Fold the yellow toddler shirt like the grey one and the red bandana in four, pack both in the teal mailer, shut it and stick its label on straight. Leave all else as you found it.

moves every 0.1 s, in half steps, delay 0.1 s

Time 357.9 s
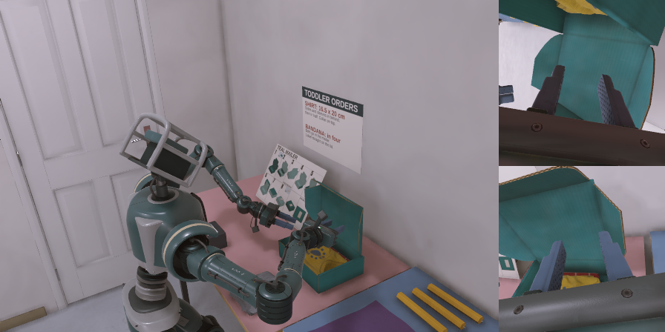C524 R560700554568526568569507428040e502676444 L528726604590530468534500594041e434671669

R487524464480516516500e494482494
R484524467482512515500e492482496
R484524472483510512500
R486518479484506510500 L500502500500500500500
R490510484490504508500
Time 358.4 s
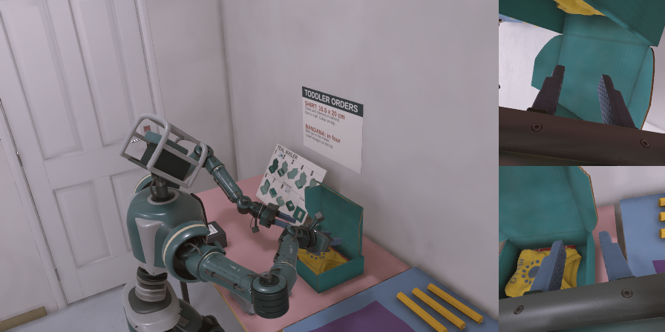C524 R556706545571546553559501420040e500672442 L528726603590530468534500594041e434671669

R495506491495502504500
hold
hold
L501498502
R506498504499500503500 L500490511499496504500
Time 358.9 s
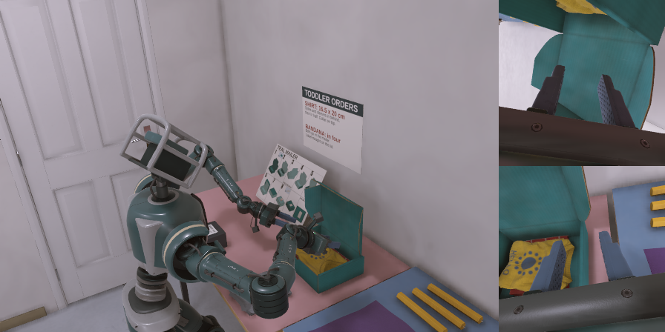C524 R555708543570550551558500419040e499672442 L528726604590530468534500594041e434671669

R511494507498498505500 L498478520501490510500
R515492507496496506500 L498472524503488514500
R517494507496496506500 L499470526501486515500
R518494509494498506500 L499470528502484516500e495440485
R519492510494498506500 L502470529502484518500e492442484
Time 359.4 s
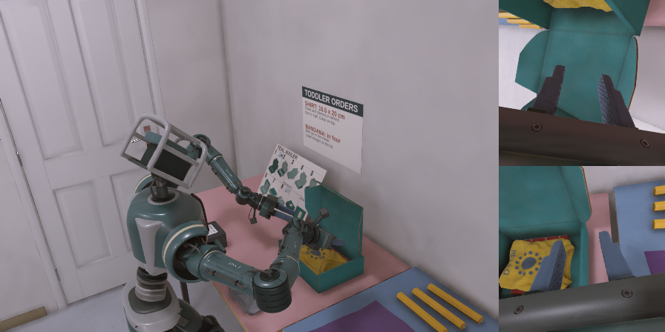C524 R559706545566556550560500420040e502668445 L528719610589541479522502598041e433656666

R520494510494496506500 L504470528502484518500e495440479
R522496509494496506500 L506472528502484518500e496440472
R523494511494496508500 L507472525502484518500e500438464
R523494511494496508500 L509474526502482518500e504438458
R523494511494496506500 L512478523503480520500e509440452
